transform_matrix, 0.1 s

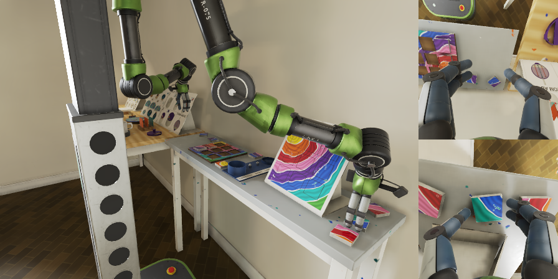R 452 -526 22, -2 0 -100, -98 -21 2, 63, tips 0 -41 146, 12 39 147, -12 39 147. L 393 418 206, 0 0 -100, 1 100 0, 56, tips 0 37 145, 12 -36 146, -12 -36 146. Base. Camera -198 -737 420, 53 79 -30, 83 -56 0
right matrix: 0.214 -0.977 -0.017 0.452 -0.977 -0.214 -0.005 -0.526 0.001 0.018 -1.000 0.022; gripper: 0.063; thumb: 0.000 -0.041 0.146; index: 0.012 0.039 0.147; middle: -0.012 0.039 0.147
left matrix: -1.000 0.012 -0.002 0.393 0.012 1.000 -0.004 0.418 0.002 -0.004 -1.000 0.206; gripper: 0.056; thumb: 0.000 0.037 0.145; index: 0.012 -0.036 0.146; middle: -0.012 -0.036 0.146
base: 0.000 0.000 0.000

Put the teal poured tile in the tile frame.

right matrix: 0.214 -0.977 -0.017 0.452 -0.977 -0.214 -0.006 -0.526 0.002 0.018 -1.000 0.016; thumb: 0.000 -0.040 0.145; index: 0.012 0.040 0.147; middle: -0.012 0.040 0.147
left matrix: -1.000 0.012 -0.002 0.393 0.012 1.000 -0.004 0.419 0.001 -0.004 -1.000 0.206; thumb: 0.000 0.037 0.146
